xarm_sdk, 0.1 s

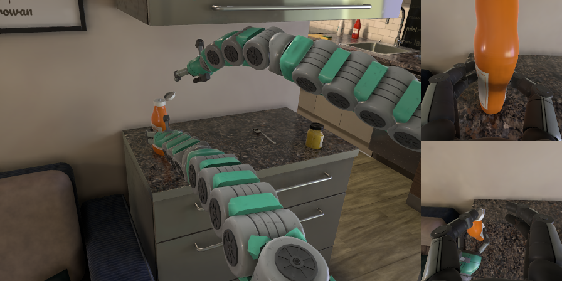R 920 -344 275, 82 -24 -52, -32 -95 -6, 48, tips 0 -33 145, 12 32 146, -12 32 147. L 982 -275 77, 86 -47 -21, -48 -88 0, 48, tips 0 32 145, 12 -34 147, -12 -33 147. Camera 143 466 589, 57 -69 -44, -76 -64 2
right.set_servo_cartesian([919.6, -344.0, 275.4, -173.4, -58.4, -24.1])
right.set_gripper_position(321)
right.move_thumb(0.0, -32.9, 145.4)
right.move_index(11.5, 31.7, 146.2)
right.move_middle(-11.5, 31.9, 146.7)
left.set_servo_cartesian([982.1, -275.1, 77.2, -179.6, -78.0, -29.1])
left.set_gripper_position(326)
left.move_thumb(0.0, 32.3, 145.3)
left.move_index(11.5, -33.7, 146.8)
left.move_middle(-11.5, -32.6, 146.8)

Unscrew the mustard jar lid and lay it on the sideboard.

right.set_servo_cartesian([887.4, -366.2, 272.8, -168.1, -54.0, -31.5])
right.set_gripper_position(469)
right.move_thumb(0.0, -44.6, 145.4)
right.move_index(11.5, 42.7, 146.2)
right.move_middle(-11.5, 43.0, 146.7)
left.set_servo_cartesian([966.5, -267.3, 83.2, -179.9, -77.9, -28.7])
left.set_gripper_position(397)
left.move_thumb(0.0, 41.3, 145.3)
left.move_index(11.5, -40.7, 146.8)
left.move_middle(-11.5, -39.6, 146.8)
